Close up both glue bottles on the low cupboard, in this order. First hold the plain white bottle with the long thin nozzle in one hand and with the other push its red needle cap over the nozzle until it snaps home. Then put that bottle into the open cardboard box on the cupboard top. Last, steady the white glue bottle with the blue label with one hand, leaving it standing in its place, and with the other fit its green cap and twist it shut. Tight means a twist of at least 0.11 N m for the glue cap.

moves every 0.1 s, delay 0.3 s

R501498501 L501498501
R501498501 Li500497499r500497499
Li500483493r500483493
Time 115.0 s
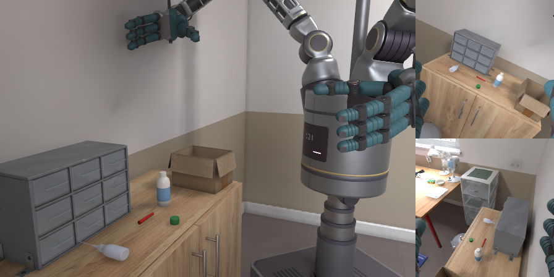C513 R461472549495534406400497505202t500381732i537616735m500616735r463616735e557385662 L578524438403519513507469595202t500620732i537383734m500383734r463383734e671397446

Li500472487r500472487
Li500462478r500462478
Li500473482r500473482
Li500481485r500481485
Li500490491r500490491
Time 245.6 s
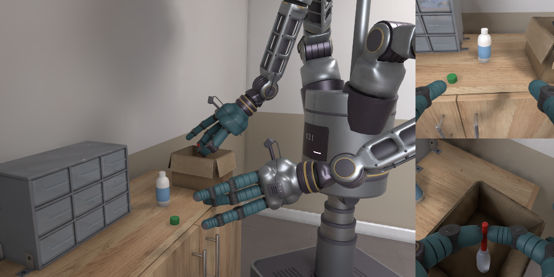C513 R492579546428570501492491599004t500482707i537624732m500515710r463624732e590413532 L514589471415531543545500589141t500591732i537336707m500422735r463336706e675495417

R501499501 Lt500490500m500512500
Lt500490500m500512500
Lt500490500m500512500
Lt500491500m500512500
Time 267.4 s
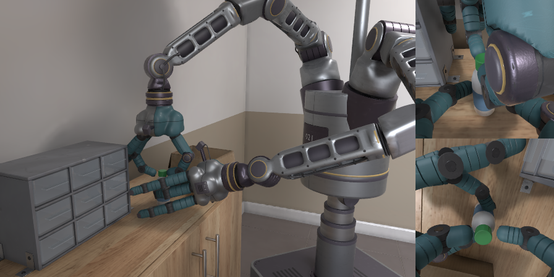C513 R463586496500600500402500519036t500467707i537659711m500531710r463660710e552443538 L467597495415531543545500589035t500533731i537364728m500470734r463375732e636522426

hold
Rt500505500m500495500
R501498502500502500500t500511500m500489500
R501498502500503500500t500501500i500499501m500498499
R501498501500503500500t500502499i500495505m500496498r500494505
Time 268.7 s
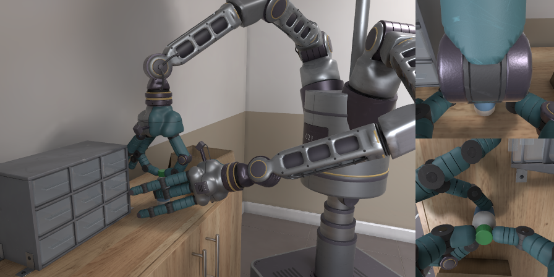C513 R464586496501600500414500551022t500473707i537651718m500523709r463650718e554445536 L467597495415531543546500589035t500533731i537364728m500470734r463375732e636522426

R501498502500525500500i500489506m500489495r500489506
R501498501500508501500r500490505
Ri500493503r500491504
hold
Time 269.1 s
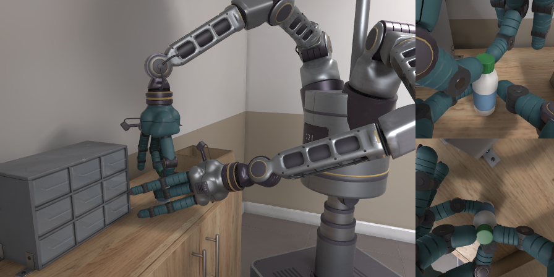C513 R464586496501600500464500593022t500473707i537637726m500523710r463636726e557448532 L467597495415531543546500589035t500533731i537364728m500470734r463375732e637522426

Rt500505498m500491497r500498501
R501498502499499500500t500502499i500502499m500497499r500502499
R501498502499498500500t500499500i500504499m500501500r500504499
R502498503500497500500t500499500r500503499
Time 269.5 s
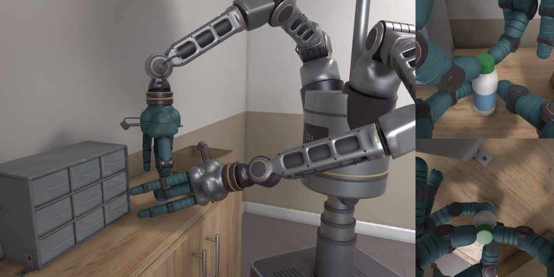C513 R464586496500600500471500596022t500474707i537627731m500523710r463625732e558448531 L467597495415531543546500589035t500533731i537364728m500470734r463375732e637522426

R503499503500494500500t500498500m500502500
R502499502500480500500t500497500m500502500
R501499502500464500500t500495500i500506496m500504500r500506496
R500498501500455500500t500495500i500518489m500504500r500521488
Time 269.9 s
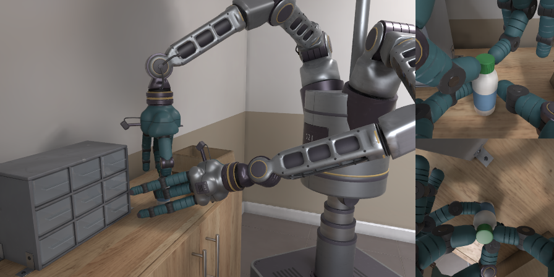C513 R464586496500600500469500595024t500472708i537631730m500525710r463628731e558447532 L467597495415531543546500589035t500533731i537364728m500470733r463375732e637522426

R499497501500454500500t500497500i500521487r500522487
R500497501500455499500i500521486r500521486
R500498501500459499500i500516487r500516487
R500498501499475500500i500512490r500513490
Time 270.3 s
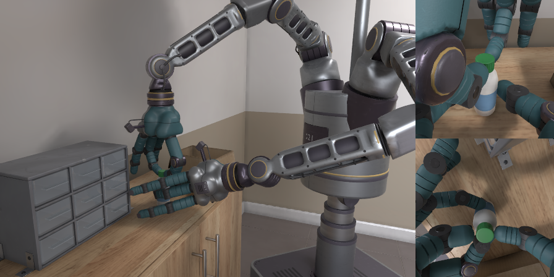C513 R464586496500600500429500571032t500468707i537637726m500529710r463635727e556445534 L467597495415531543545500589035t500533731i537364728m500470734r463375732e636522426

R501498501499492500500r500509493
R502498501
hold
Rt500503500i500501499m500498500
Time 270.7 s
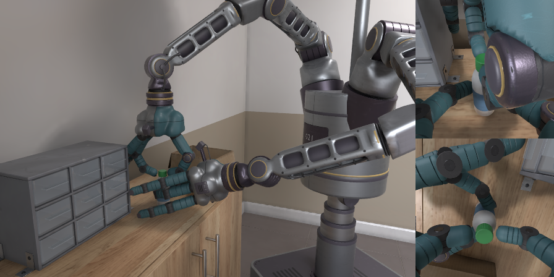C513 R464586496500600500402500521035t500467707i537660710m500530710r463660710e552442538 L467597495415531543545500589035t500533731i537364728m500470734r463375732e637522426

R501498502500501500500t500509500m500492500
R501498502500502500500t500501500m500499500
R501498502500503500500t500502499i500496503m500496498r500498502
R501498501500503500500t500498500i500499500m500499500r500500499
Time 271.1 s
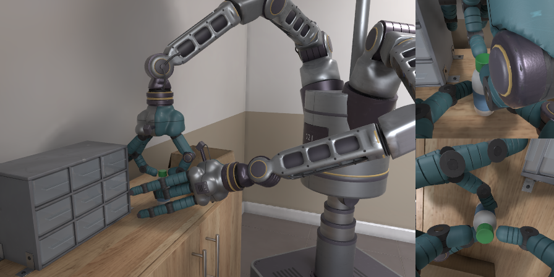C513 R464586496500600499402500521034t500467707i537664707m500530710r463664707e552442538 L467597495415531543545500589035t500533731i537364728m500470734r463375732e636522426

R501498501500502500500t500502499i500496504m500494498r500497502
R501498501500505500500t500505498i500492506m500490496r500494505
R501499502500521500500t500506497i500490508m500488495r500490508
R501499502500537500500i500490508r500490508
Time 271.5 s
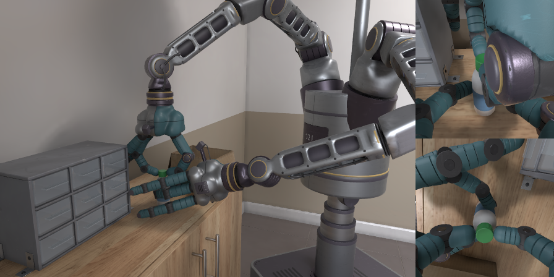C513 R464586496500600500403500524027t500471707i537661709m500526709r463662708e553442538 L467597495415531543545500589035t500533731i537364728m500470734r463375732e636522426

R501498502500544500500t500507498i500490507r500490508
R501498502500544500500i500489507m500490496r500490507
R502498502500544501500i500489507m500489496r500489507
R501498501500541501500t500507497i500489507r500489507
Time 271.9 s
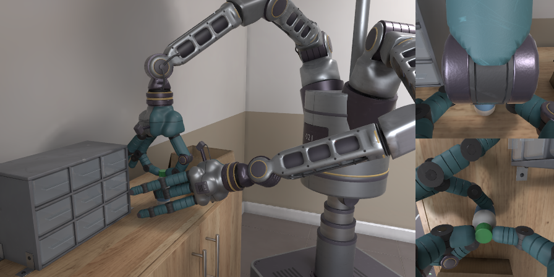C513 R464586496500600500415500552022t500472707i537653716m500523709r463654715e554444536 L467597495415531543546500589035t500533731i537364728m500470734r463375732e637522426

R501498501500526501500i500489506r500489506
Ri500489506r500489506
R501498502i500490505r500490505
Ri500491504r500490505
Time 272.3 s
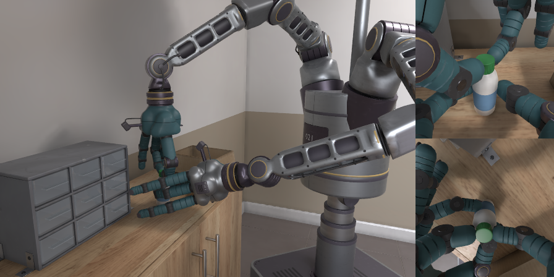C513 R464586496500600500465500594022t500472707i537640724m500523710r463642723e558447532 L467597495415531543546500589035t500533731i537364728m500470734r463375732e637522426

Rt500505498i500496502m500491496r500495503
R501498501500499500500t500502499i500502499m500497499r500502499
R501498501500498500500t500499500i500506497m500501500r500506497
R500499502500497500500m500501500
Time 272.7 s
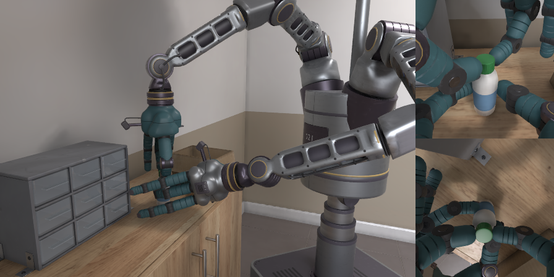C513 R464586496500600500472500596022t500473707i537627731m500523710r463629730e559447531 L467597495415531543546500589035t500533731i537364728m500470734r463375732e636522426

R499499502499494500500t500498500m500502500
R499499501499479500500t500497500m500502500
R499498501500463500500t500495500i500506497m500506500r500506496e491502506
R500498501500455500500t500495500i500517490m500505500r500519489
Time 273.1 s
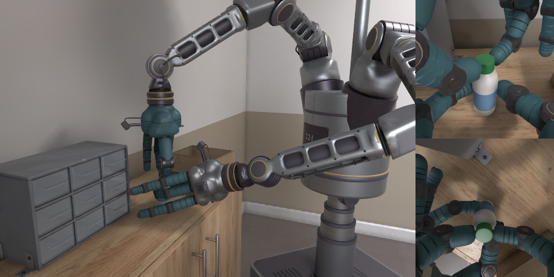C513 R464586496500600500470500595025t500471707i537630729m500524710r463632729e558447532 L467597495415531543545500589035t500533731i537364728m500470734r463375732e637522426

R500498501500454500500t500498500i500525485r500524485
R500497501499455500500i500523484r500521485
R500497500499458499500i500515488r500513489
R500498501500474499500t500500501i500506494
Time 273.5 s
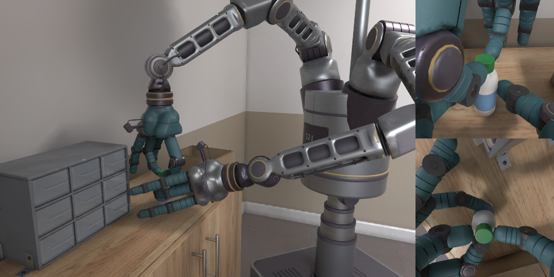C513 R464586496500600500429500571033t500467707i537637726m500529710r463639725e556446534 L467597495415531543545500589035t500533731i537364728m500470734r463375732e636522426

Ri500504497r500504497
Ri500504497
R501498501i500504496r500505496
Rt500503500i500508493m500497500r500508493
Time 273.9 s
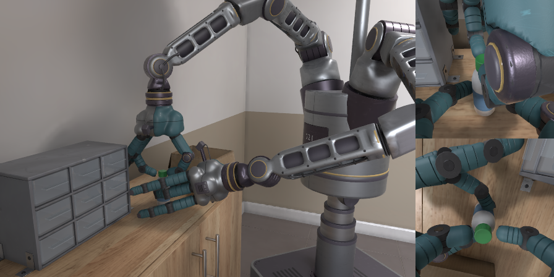C513 R463586496500600500402500520035t500467707i537655715m500530711r463655714e552443538 L467597495415531543545500589035t500533731i537364728m500470734r463375732e636522426

Rt500509500m500492500
R501498502500502500500t500501500i500505496m500499500r500504496
R501498502500503500500t500503499i500499501m500495498r500499500
R500498502500503500500t500505497i500494505m500491495r500494505
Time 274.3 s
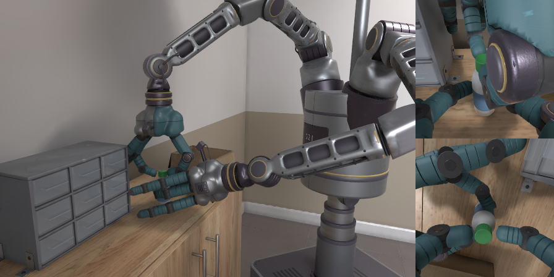C513 R463586496500600500402500520035t500467708i537659711m500530711r463660710e552443538 L467597495415531543545500589035t500533731i537364728m500470734r463375732e636522426

R500498501500503500500t500510495i500489509m500484492r500490508
R500498501499505501500i500489509r500490508
R501497502499517501500t500511495i500490508m500485493r500490508
R501497502500530500500i500490507r500490507
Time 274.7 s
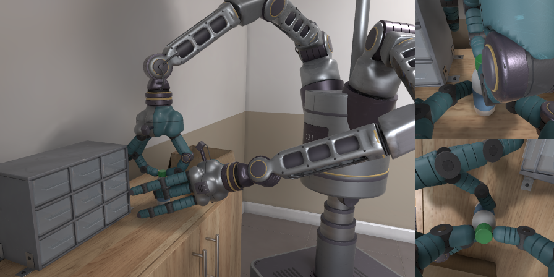C513 R464586496501600500403501524024t500471708i537662708m500524709r463661709e552444538 L467597495415531543545500589035t500533731i537364728m500470734r463375732e636522426

R501498502500536500500i500489507r500489507
R501498502500537500500t500511495i500489507r500489507
R502497502500537500500i500489507r500489507
R501497501500534500500i500489506r500489506
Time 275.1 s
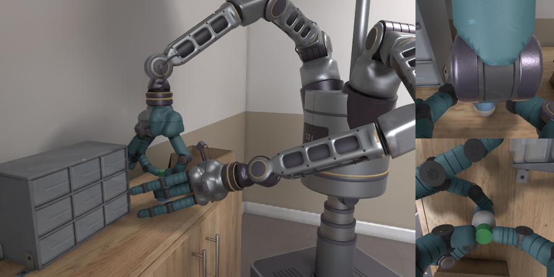C513 R464586496500600499412501547021t500473707i537649719m500522708r463649718e554444536 L467597495415531543546500589035t500533731i537364728m500470734r463375732e636522426

R501497501500525501500m500484493r500489506
R501498502500516501500
R501498502500512500500i500495502r500492504
R501497502500510500500i500494502m500484492
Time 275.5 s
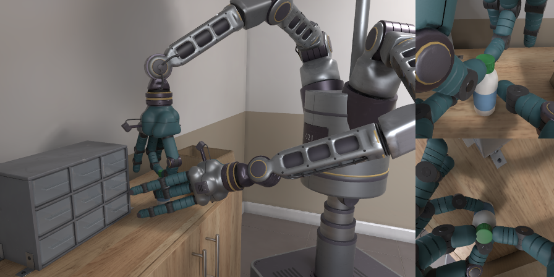C513 R464586496501600499450501587021t500474707i537635728m500522709r463636727e556447533 L467597495415531543546500589035t500533731i537364728m500470734r463375732e636522426

R500497502500506500500
R501497501i500496502
hold
hold
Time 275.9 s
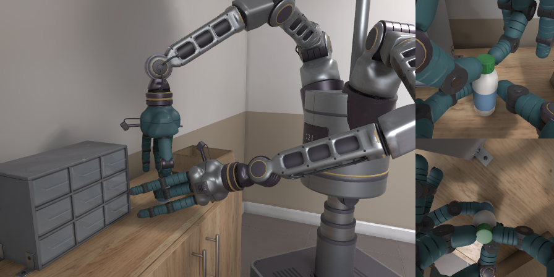C513 R464586496500600500470500595021t500474707i537628731m500522709r463626732e558448532 L467597495415531543546500589035t500533731i537364728m500470734r463375732e636522426

hold
hold
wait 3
Rt500505497m500492496
R500497502500498500500t500499500m500499500
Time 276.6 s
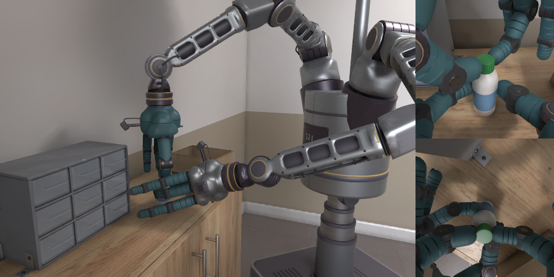C513 R464586496500600500472500596021t500474707i537624733m500522709r463625732e558448532 L467597495415531543546500589035t500533731i537364728m500470734r463375732e637522426

R500497502500497500500m500501500
R500497502499494500500t500499500m500501500
R500498502499480500500t500498500m500502500
R500498502500464500500t500498499m500502499
R500498501500456500500t500495500i500517491m500506500r500516491
R500498501499454500500t500495500i500522488r500525486
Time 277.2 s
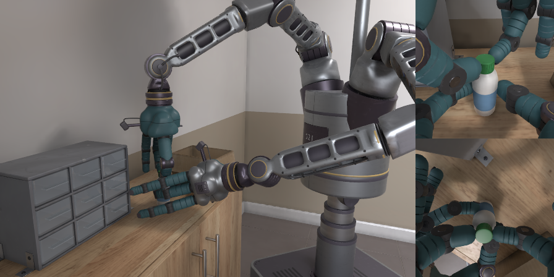C513 R464586496500600500467500594024t500472708i537624733m500524710r463625732e558448532 L467597495415531543545500589035t500533731i537364728m500470734r463375732e637522426

R500498501499455500500i500522487m500504501r500526484
R501498501500459500500t500499500i500521486r500523484
R501498501500475500500i500518487r500516488
R501497501500491499500t500501500i500515489r500511491
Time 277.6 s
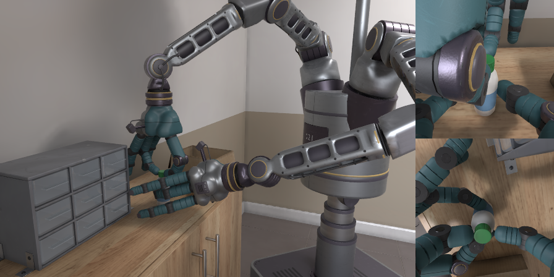C513 R463586496500600500419500558033t500467708i537637726m500529710r463638726e554445535 L467597495415531543545500589035t500533731i537364728m500470734r463375732e637522426

Ri500508493
Rr500501499
Ri500502498
Ri500505495r500504496
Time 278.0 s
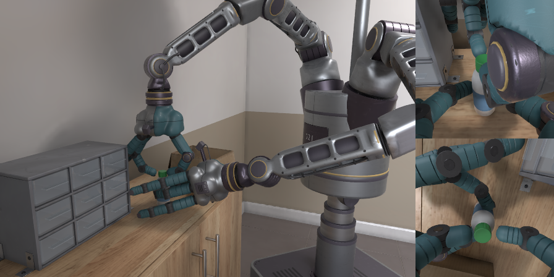C513 R463586496500600500402500520036t500466707i537661710m500530710r463663708e552443538 L467597495415531543545500589035t500533731i537364728m500470734r463375732e636522426

R501499502r500505495
R501500502
Ri500506495
Ri500504496r500506494
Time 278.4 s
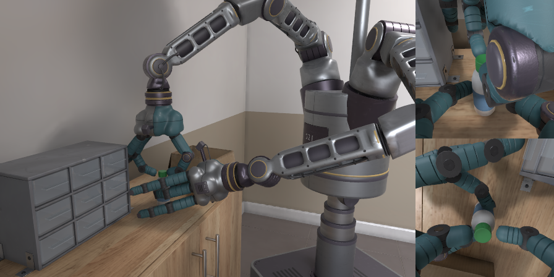C513 R463586496500600500402500521035t500467707i537660710m500530710r463661710e552443538 L467597495415531543545500589035t500533731i537364728m500470734r463375732e636522426

Ri500504496r500506494
Ri500501499r500504496
R501498501500501500500t500505500m500495500r500505496
R501498501500502500500t500511500m500489500
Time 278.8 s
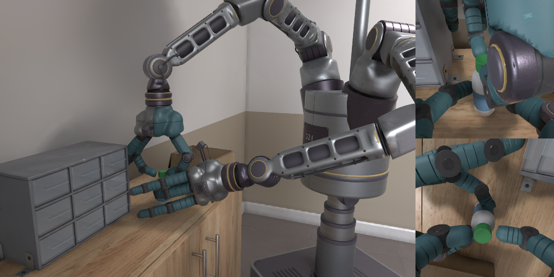C513 R463586496500600500402500521035t500467707i537664707m500530710r463660711e552443538 L467597495415531543545500589035t500533731i537364728m500470734r463375732e636522426

R500498501500502500500t500501500i500498502m500498499r500505496
R500498502500502501500t500503498i500494505m500495497r500499500
R500498502500503501500t500505496i500490508m500490493r500493505
R501498501499503500500t500509495i500490508m500486492r500490508
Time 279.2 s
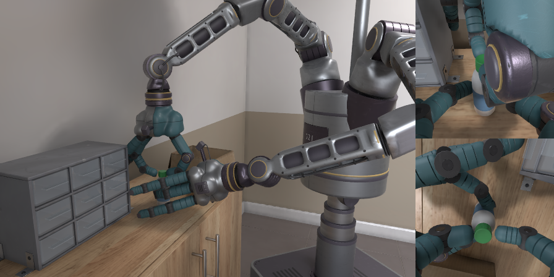C513 R463586496501600500403501523027t500470708i537665706m500526710r463661710e552443538 L467597495415531543545500589035t500533731i537364728m500470734r463375732e636522426

R500498501499506500500i500490508m500488494r500490508
R500497502500511500500t500511496i500490507m500486494r500490507
R501497502500515500500i500490507r500489507
R501497501500516500500i500489507r500489507
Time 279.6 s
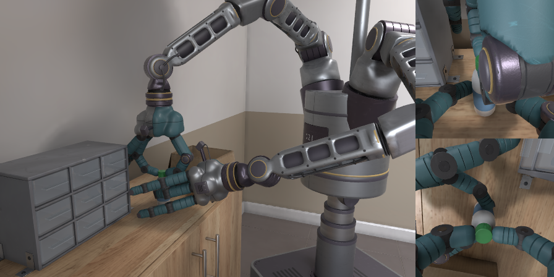C513 R463586496500600500404500527022t500472706i537656713m500522708r463656713e552443538 L467597495415531543545500589035t500533731i537364728m500470734r463375732e636522426

R500497501500517500500i500489507m500485494r500489507
R500498502500517500500i500489506m500485493r500489506
R500498502500516500500i500489506r500489506
R501498502500516500500i500490505r500489505 L501499501
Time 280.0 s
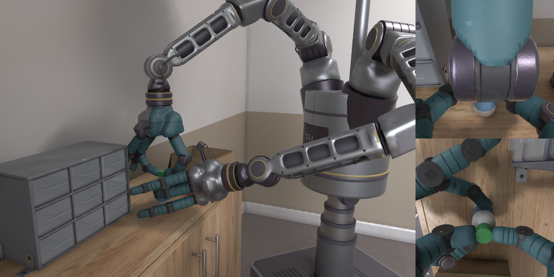C513 R464586496500600499411500545021t500473707i537644722m500522708r463643722e553444536 L467597495415531543546500589035t500533731i537364728m500470734r463375732e636522426

R501498502500516500500i500491504r500491504
R501498502500516500500
R501498502500517500500
R500498501500517501500
